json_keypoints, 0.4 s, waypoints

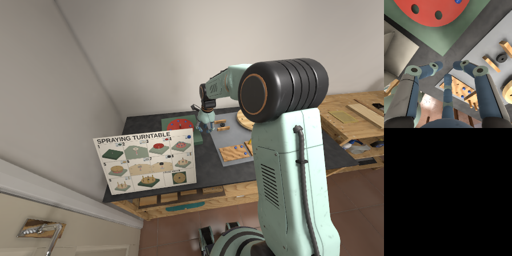R 528 55 133, 2 0 -100, 22 -98 0, 24, tips 0 -20 147, 17 10 147, -17 10 147. Base. Camera 50 199 692, 66 -10 -74, -14 -99 0
{"arm": {"points": [525.9, 55.0, 252.9, 523.1, 77.0, 132.9, 532.8, 33.7, 132.9], "thumb": [0.0, -20.3, 146.8], "index": [17.5, 10.1, 147.0], "middle": [-17.5, 9.7, 147.0]}, "base": [0.0, 0.0, 0.000]}

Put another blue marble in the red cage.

{"arm": {"points": [486.3, -33.8, 252.0, 481.0, -13.7, 131.8, 494.5, -55.7, 132.2], "index": [17.4, 10.0, 147.0], "middle": [-17.4, 9.5, 146.5]}, "base": [-0.1, 0.0, 0.000]}
